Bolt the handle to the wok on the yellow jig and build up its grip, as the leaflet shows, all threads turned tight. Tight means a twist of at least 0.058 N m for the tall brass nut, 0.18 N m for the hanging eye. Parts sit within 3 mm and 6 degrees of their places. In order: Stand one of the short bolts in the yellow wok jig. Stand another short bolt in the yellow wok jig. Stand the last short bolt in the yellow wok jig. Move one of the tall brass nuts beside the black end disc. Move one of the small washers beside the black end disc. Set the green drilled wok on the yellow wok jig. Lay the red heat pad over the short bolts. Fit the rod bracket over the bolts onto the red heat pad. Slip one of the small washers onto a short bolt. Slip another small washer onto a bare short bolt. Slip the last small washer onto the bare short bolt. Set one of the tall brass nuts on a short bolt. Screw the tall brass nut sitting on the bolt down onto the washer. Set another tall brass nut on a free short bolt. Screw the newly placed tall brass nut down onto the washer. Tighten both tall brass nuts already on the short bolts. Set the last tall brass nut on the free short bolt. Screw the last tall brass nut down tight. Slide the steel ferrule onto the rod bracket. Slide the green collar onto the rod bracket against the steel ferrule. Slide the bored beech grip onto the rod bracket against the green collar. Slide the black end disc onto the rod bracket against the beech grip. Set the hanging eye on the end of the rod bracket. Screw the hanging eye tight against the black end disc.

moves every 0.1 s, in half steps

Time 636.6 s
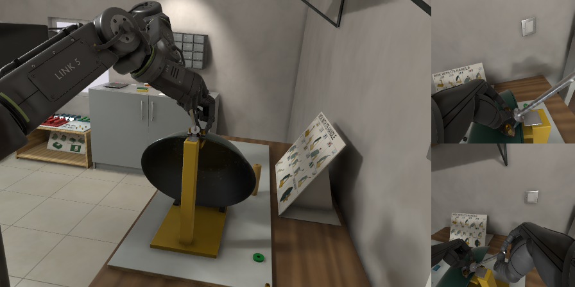C519 R488536412511569571599501484000t516530590i516546592m505537556r492535550l482534545e422541327 L494559440508591459402500481000t513468603i513452605m505463558r492466551l483467547e444498523

hold
Lm500500498r500500498l500500498
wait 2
Lm500500498r500499498l500499499
hold
L498500501500502500500
L498500501500514500500m500500498r499499499l500499499
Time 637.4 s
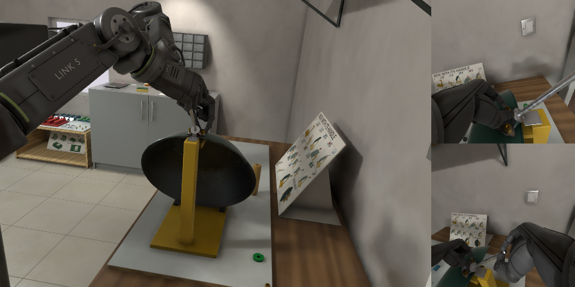C519 R488536412511569571599501484000t516530590i516546592m505537556r492535550l482534545e422541327 L494559440508591459402500482000t513468603i513452605m505463554r492466548l482466544e444498523

L500500500500528500500
L501500502498536501500e489506519
L501500502498540501500
L501500502500542500500
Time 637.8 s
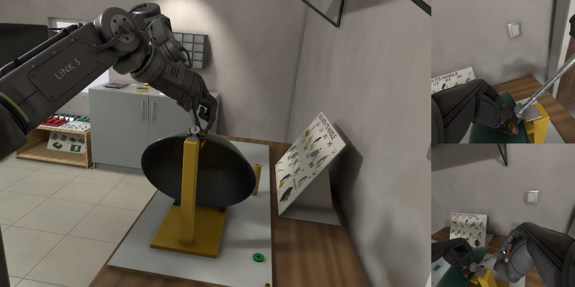C519 R487536412511569571599501484000t516530590i516546592m505537556r492535550l482534545e422541327 L494559440500591458400500499000t514467603i513452605m505462553r491465547l482465543e442499526

L502500499500542500500
L502500499500542500500
L502500499500542500500e501522512
L501500497500542500500
